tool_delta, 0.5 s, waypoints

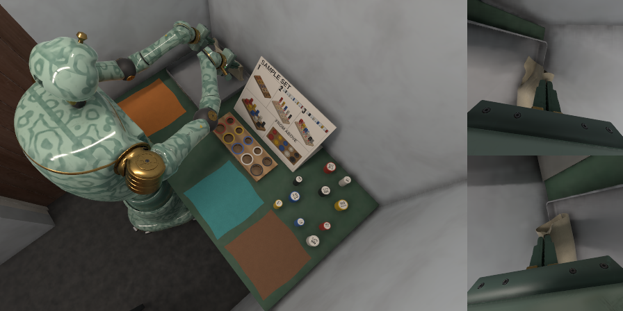R 1 1046 828, 55 73 41, -57 69 -44, 2. L -119 1050 972, 54 73 43, 58 -69 44, 2. Base. Camera 1164, -1 94 34, 100 1 0

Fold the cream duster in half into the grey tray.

R500500510500500500498 L500497503500500500498 B500500500
